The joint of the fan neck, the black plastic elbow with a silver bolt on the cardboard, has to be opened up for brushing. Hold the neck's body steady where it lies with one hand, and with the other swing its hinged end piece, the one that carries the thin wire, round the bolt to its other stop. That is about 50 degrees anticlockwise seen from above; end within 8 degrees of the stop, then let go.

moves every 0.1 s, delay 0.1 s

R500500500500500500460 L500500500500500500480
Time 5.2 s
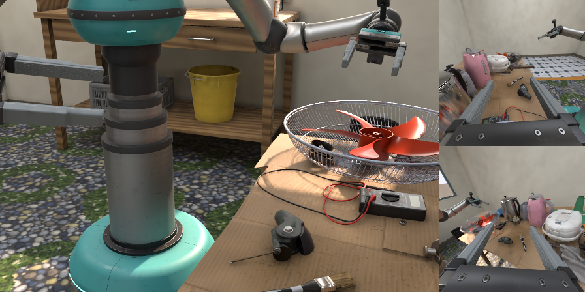C521 R464531379595516525519533407080e382531426 L569542466461523411408493538080e530539545

R504504504499501502460 L496503498501499500500
R510511510498502504460 L489508494504497499500
R516519517498504507460 L481515489507494499500
R522526522497506509460 L475521485510492499500
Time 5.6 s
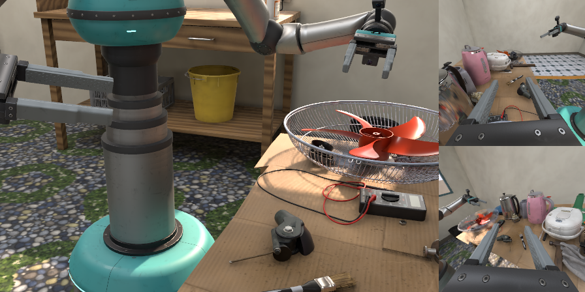C521 R468534381595520523516532406052e381532427 L565544464465527410406492535060e528540546

R527531526495508511460 L471525483511490498500
R529534528495508513461 L468527482512489498500
R529536528495508513500 L467528482512489498500
R530537528495509513500 L468529482513490498500
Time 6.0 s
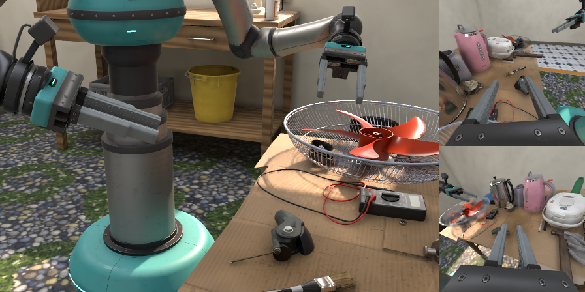C521 R480549393592538511500527404016e377535433 L552555457479543412402490518060e515543551

R530537528495509513500e512514508 L469531482513490498500e474508497
R529538526495508513500e521520511 L471532481513489498500e472512490
R528539524495508513500 L472533481512489498500e471514484
R528540522495509513500 L474534482513489497500
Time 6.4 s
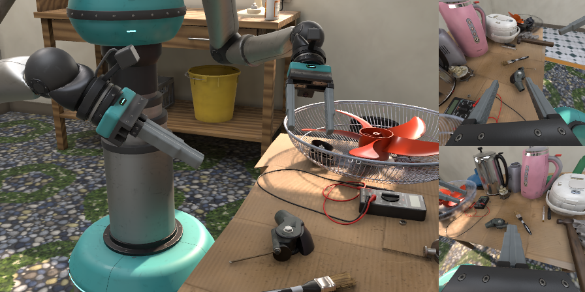C521 R495568406582558495482517403000e385543439 L537571447496561421400491498060e500548548

R527541520495509513500 L478536483513489497500e465515471
R525542517495508513500 L482536483512489498500e454514459
R521539512495507512500 L486535485511491498500e451510454
R517535507496506510500 L490531488510493498500e464505462
